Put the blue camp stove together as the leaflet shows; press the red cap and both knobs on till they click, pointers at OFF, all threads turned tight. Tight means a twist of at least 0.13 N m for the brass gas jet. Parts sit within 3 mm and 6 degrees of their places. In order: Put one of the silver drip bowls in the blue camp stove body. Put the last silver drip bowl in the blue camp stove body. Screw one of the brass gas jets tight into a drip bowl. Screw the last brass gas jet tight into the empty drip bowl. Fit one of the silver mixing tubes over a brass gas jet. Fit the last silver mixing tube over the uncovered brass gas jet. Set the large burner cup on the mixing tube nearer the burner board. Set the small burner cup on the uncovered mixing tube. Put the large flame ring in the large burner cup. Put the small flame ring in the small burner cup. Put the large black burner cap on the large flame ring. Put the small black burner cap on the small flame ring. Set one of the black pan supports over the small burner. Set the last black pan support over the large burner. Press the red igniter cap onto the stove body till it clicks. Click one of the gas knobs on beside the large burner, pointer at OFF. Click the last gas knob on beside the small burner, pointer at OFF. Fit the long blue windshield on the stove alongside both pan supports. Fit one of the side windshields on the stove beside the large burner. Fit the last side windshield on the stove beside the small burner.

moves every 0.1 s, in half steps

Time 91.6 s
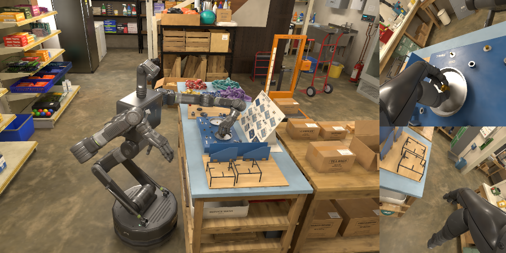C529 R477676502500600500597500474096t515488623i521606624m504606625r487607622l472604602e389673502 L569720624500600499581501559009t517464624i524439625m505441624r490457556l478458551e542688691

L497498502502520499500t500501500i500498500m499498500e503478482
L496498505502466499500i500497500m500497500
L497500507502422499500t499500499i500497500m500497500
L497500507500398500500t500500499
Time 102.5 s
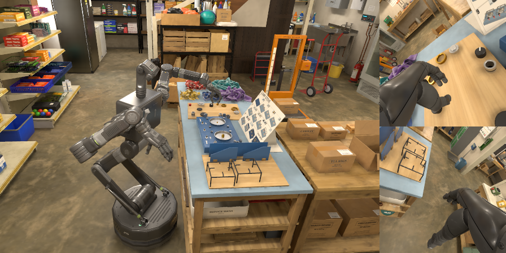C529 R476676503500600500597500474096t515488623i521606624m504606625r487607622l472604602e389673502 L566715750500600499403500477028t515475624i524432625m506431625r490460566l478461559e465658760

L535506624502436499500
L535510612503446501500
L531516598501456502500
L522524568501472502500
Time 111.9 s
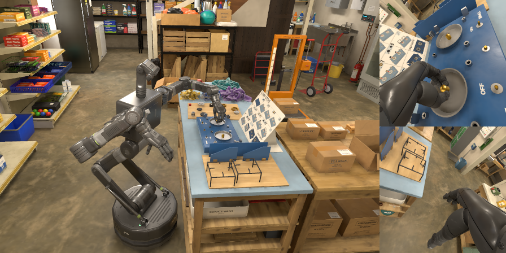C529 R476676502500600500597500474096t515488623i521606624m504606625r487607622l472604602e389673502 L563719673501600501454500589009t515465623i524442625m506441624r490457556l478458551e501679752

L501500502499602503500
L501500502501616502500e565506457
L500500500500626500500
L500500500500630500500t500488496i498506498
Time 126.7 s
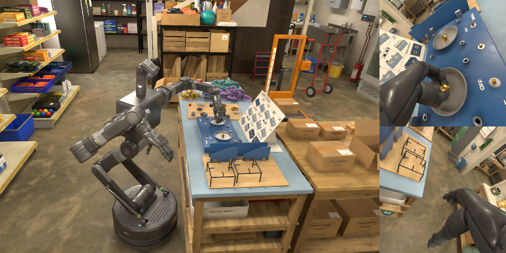C529 R476676502500600500597500474096t515488623i521606624m504606625r487607622l472604602e389672502 L563719673500600501462499592009t516463623i524439625m505440624r490458556l478459551e502679752

L500500500498608501500t500490496e557506463
L499500498500612500500
L499500498500616500500
L499500498500618500500e577504430
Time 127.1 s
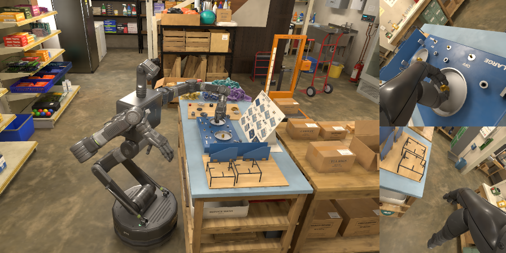C529 R477676502500600500597500474096t515488623i521606624m504606625r487607622l472604602e389672502 L563719673500600500536500593009t515464623i524440624m505440624r490458556l478459551e514680743

L499500498500612500500t501493498i499504499m501503499
L499498498500598500500t500498500i500501500m500501500
L497498499500574500500t501500500i500499500m500499500
L498498501502542499500t500500499i500498500m500498500
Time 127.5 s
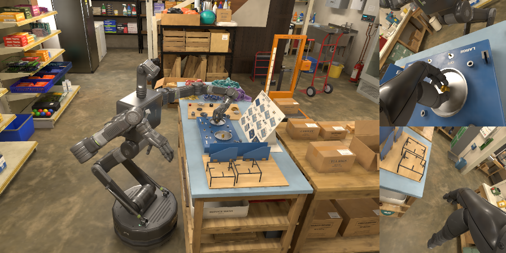C529 R477676502500600500597500474096t515488623i521606624m504606625r487607622l472604602e389673502 L563719673500600499583501556012t516467624i524439625m505440624r490458556l478459551e526681731

Lt500500499i500497500m500497500
hold
L498500501i500499500
Lt499499500
L500498500500480500500
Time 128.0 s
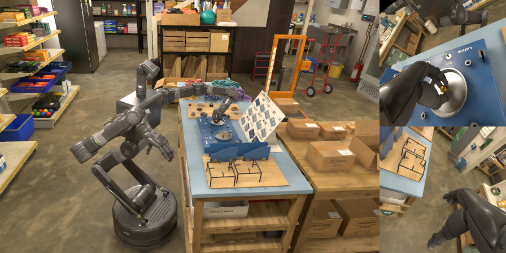C529 R477676502500600500597500474096t515488623i521606624m504606625r487607622l472604602e389673502 L563719673500600500584500554015t516467623i524437625m505437624r490458556l478459551e527681729

L500498500500454500500
L498498501500424500500
L497498502500402500500
L497498502500388500500
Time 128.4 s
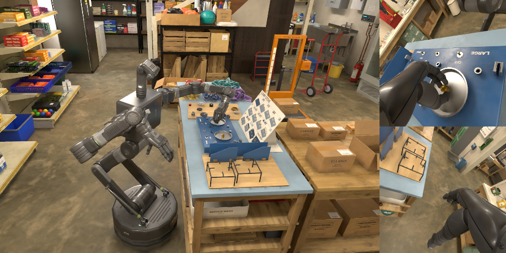C529 R477676502500600500597500474096t515488623i521606624m504606625r487607622l472604602e389673502 L563719673500600501552499585015t515467623i524437625m505437624r490458556l478459551e520681738

L497498502500382500500t500498499
L497498499499384498500t501499500
L497496499499388498500
L497498499499394498500t501500500
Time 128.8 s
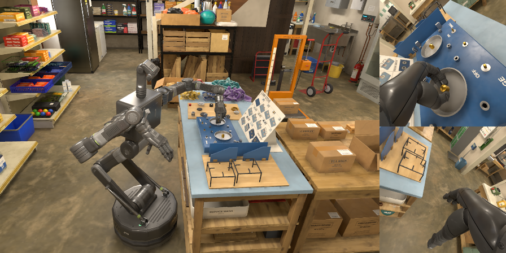C529 R476676503500600500597500474096t515488623i521606624m504606625r487607622l472604602e389673502 L563719673499600501477499597014t515466623i524437625m505437624r490458556l478459551e506679750

L499498498499398498500
L499498498499400498500
L499498498499402498500t500501500r500500501l500500501
L501498497499400498500t500503502i500499501m501499501r500502506l501502505
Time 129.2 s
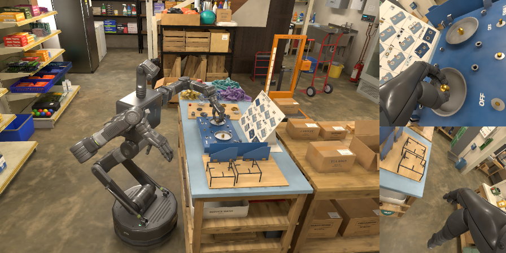C529 R476676502500600500597500474096t515488623i521606624m504606625r487607622l472604602e389673502 L562719673500600501421499561014t515466623i524437625m505437624r490458556l478459551e501679753

L501498497499396498500t500500501r500502510l501502508e544500476
L501500497500390500500t501493498i499503499m501503499r500501506l501501505
L503498498500396500500t501486496i499507498m500507498r500499499l500499499
L502500499500412500500t499499501i500503500m500502501r500500502l500500502
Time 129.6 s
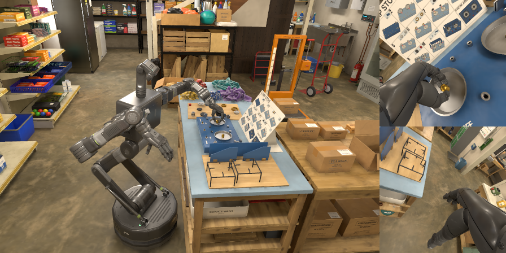C529 R476676502500600500597500474096t515488623i521606624m504606625r487607622l472604602e389673502 L562719672500600499400500495011t515464623i523438625m506438624r490459563l479460557e511679746

L503498501502460499500t500500501i500500501m500499500l500501502
L501500502503518501500t502493498i499502499m500502499r500500501l500501501
L499500503501570502500t503488495i499504498m500504497r500500497l501500497
L499500505501598502500t502490496m500504498
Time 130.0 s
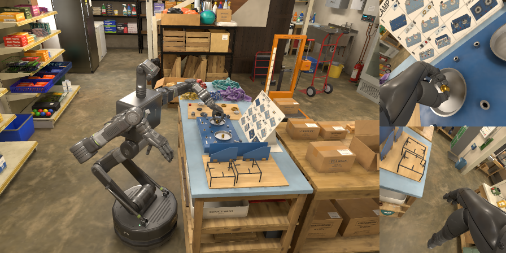C529 R476676502500600500597500474096t515488623i521606624m504606625r487607622l472604602e389673502 L562719672500600500400500496011t516464624i523438625m506438624r490460564l478461558e511680746

L500498504500610500500t500490496i500505498m500504498r500500497
L501498502498606501500t498489496i499507498m500505498r500500497l501499498
L503498501497602499500l500499498
L503498501497600499500m500506498r500499497l500500498
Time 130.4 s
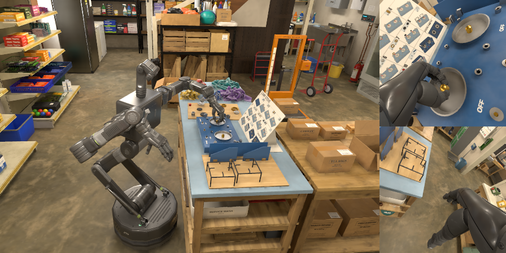C529 R476676503500600500597500474096t515488623i521606624m504606625r487607622l472604602e389673502 L562719673499600501422499563009t516463623i523439624m506439624r490460560l479460554e501678753

L503498501497598499500r500499497l500500498
L503498501498600501500
L502498499500606500500e548506471
L502498499500610500500r500499498l500499499
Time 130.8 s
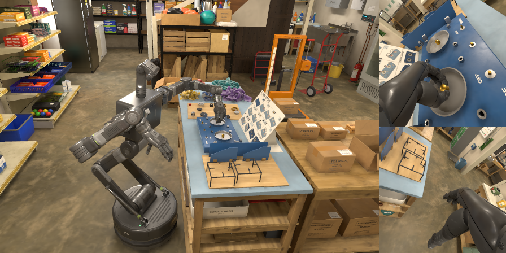C529 R476676502500600500597500474096t515488623i521606624m504606625r487607622l472604602e389673502 L563719673500600500479499598009t516463623i523439625m506439624r490459558l479460553e506679750

L502498499500616500500
L501498497498618501500e580508431
L501498497500618500500t499490496i499505498m500505498r500499499l500499499
L499498498500604500500t499495498i500502499m500502499
